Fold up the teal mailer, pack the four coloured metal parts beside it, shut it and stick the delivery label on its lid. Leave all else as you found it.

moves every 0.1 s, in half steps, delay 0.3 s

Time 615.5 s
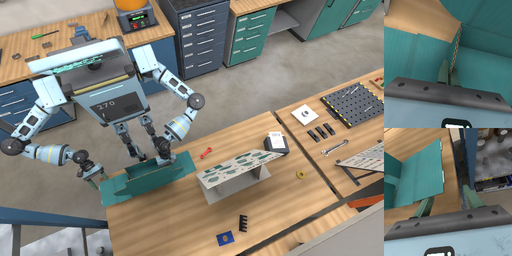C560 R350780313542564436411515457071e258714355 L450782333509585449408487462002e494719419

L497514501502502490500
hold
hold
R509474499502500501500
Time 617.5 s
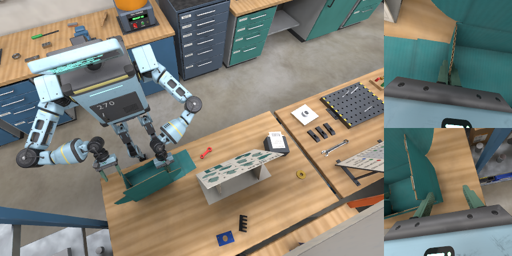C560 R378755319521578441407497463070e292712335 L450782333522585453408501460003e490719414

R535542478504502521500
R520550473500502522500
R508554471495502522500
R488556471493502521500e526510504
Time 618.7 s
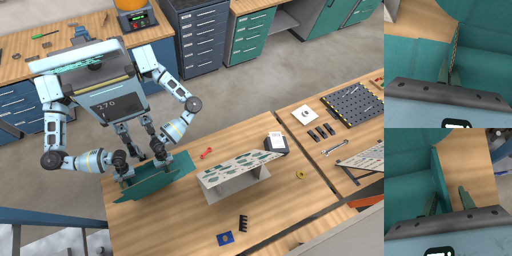C560 R391776310503586448409481463049e313718334 L449782333521586453408501461003e490720414

R500502500502500494483
R498496499
R497492497
hold
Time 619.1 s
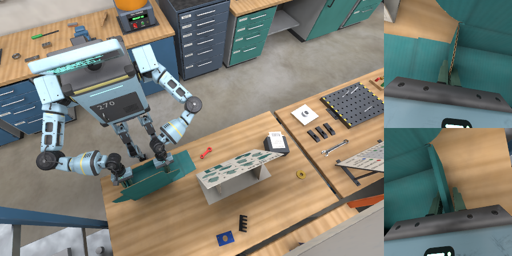C560 R392778310517588456407499462023e306720336 L449782333521586453408501461003e490720414

hold
hold
R498498495
R498510495
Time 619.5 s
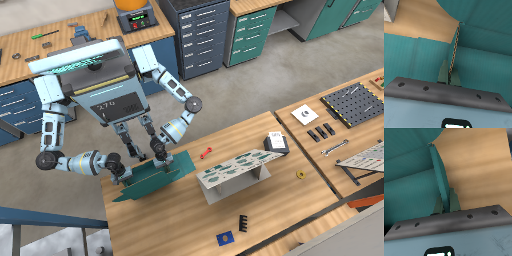C560 R392778311518588456408500462009e306720336 L449782333520586452408500461003e490720414

R498524495e501504503
R497528497
R497536497
R496540498
R496540498
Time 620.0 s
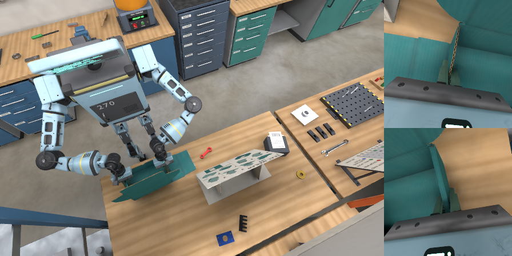C560 R392779310519588456408500461010e306720336 L449782333521586453408501461003e490720414

R496538498
R496536498501502503504
hold
hold
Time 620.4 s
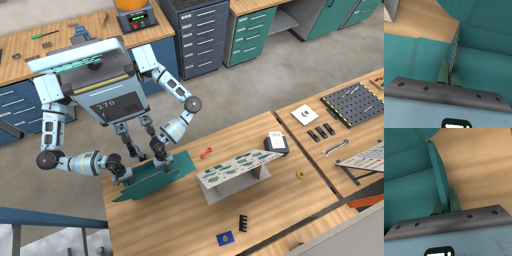C560 R392781310519588456408501461010e306721336 L449782333521586453408501461002e490719414

hold
hold
hold
R499514493
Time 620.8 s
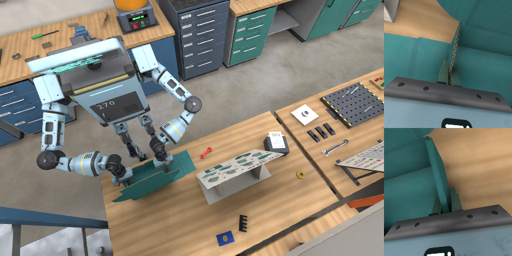C560 R392782311518589459408501461014e307721336 L449782333521586453408501461002e490720414

R499500493
R499486493
R499478493
R500480496
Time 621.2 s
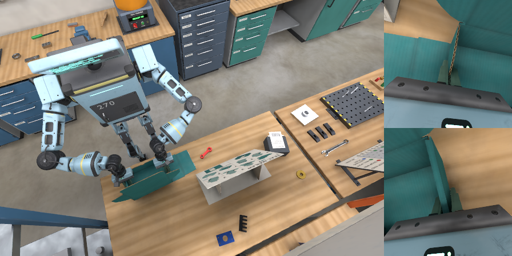C560 R392781311518590459408501461014e307721336 L449782333521586453408501461002e490720414

hold
hold
hold
R500500500500502500494
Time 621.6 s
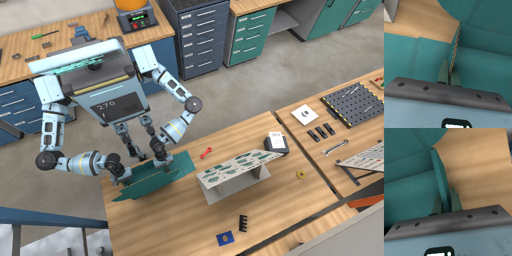C560 R392778310518588457408500462014e306720336 L449782333521586453408501462002e490720414

hold
R499500497
hold
hold
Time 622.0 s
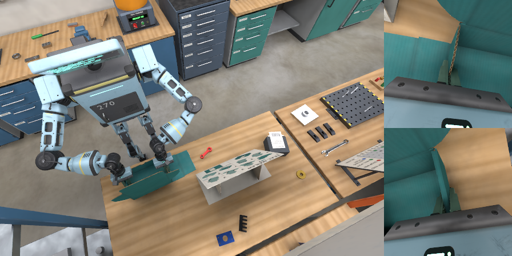C560 R392777310518588456407500462009e306720336 L449782333520586452408501462002e490720414

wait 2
R503514493500498500500
R505526487500496500500
R504536491
R500540494e506510502
R499540497
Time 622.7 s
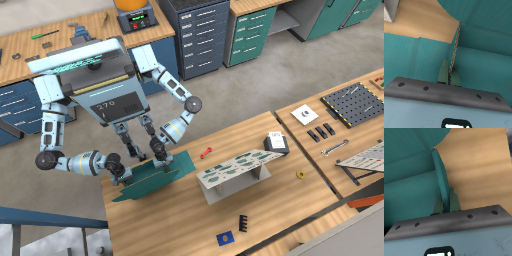C560 R392778310519588456408500460009e306720336 L449782333521586453408501461002e490720414

R499540497
hold
R499538497502502501504
hold
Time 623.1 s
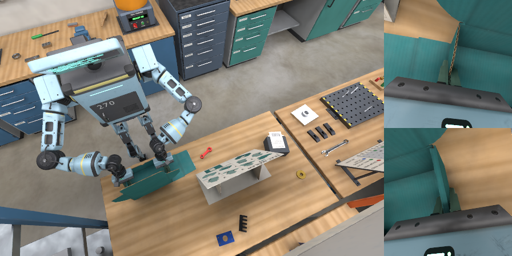C560 R393781309519588456408500460010e307720336 L449782333521586453408501461002e490720414

hold
hold
hold
hold
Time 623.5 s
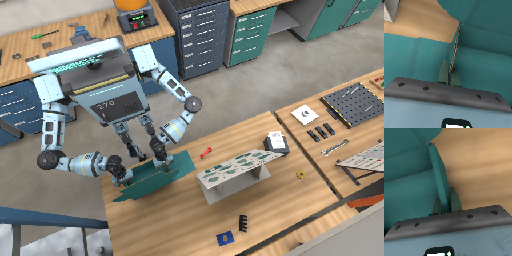C560 R393782309519589458408501460014e307721336 L449782333521586453408501461002e490720414

R500530494494500500486
hold
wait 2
R499532493496502500500
hold
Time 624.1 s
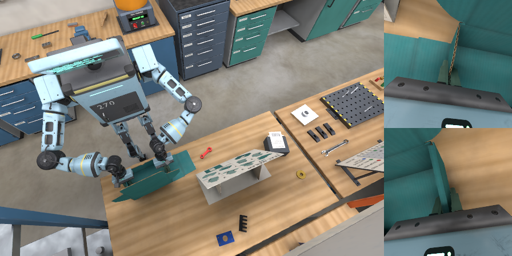C560 R393782309519589459408501460014e307721336 L449782333521586453408501461002e490720414

hold
hold
hold
hold
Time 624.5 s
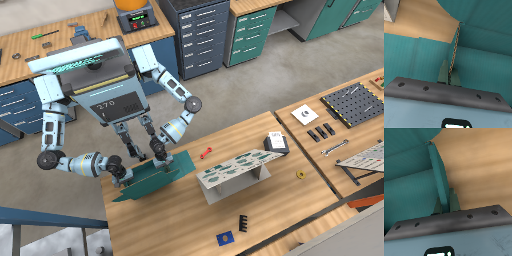C560 R393782309518589459408500460009e307721336 L449782333521586453408501461002e490720414

hold
hold
R500534494496502498510
R500536494496502498504
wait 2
R500536494
hold
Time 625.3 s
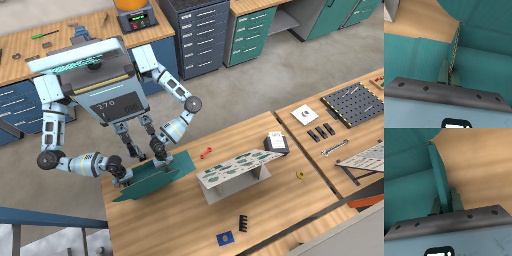C560 R393782309518589459409500460012e308721336 L449782333521586453408501461002e490720414

hold
R500522494 L500510504502504496512
R499508493 L500504504502504496527
R500494494 L500498504e505490498
R500484494 L502492501
R502486496
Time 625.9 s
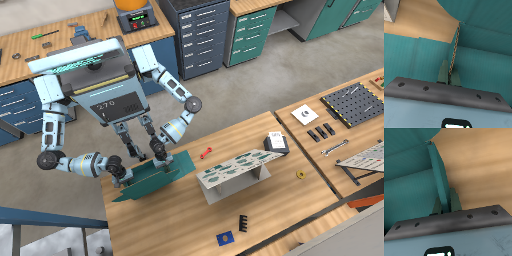C560 R393781309518590460408500460013e307721336 L449782333521586453408502461011e490720414

R501494498496500498495 L499498502500500500500
R499500502
R499498502 L499506502
hold
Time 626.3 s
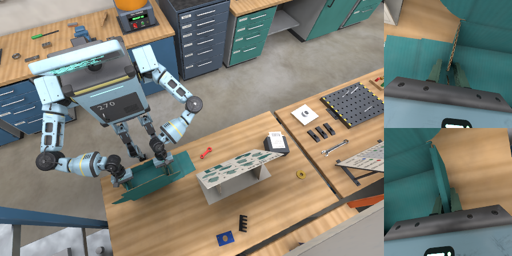C560 R393778308518588457408500460013e307720335 L449780333522585453407503462029e491718413

R501504503
R501518503
R501528503
R499530502503500497500
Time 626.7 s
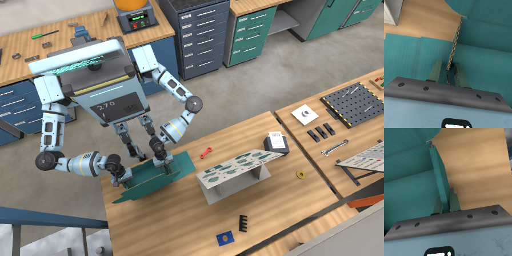C560 R392777308518588456408498460009e307719335 L449780333522586453407503462029e491718413

R499528502
R498534504e502510505
R498540504
R498540506
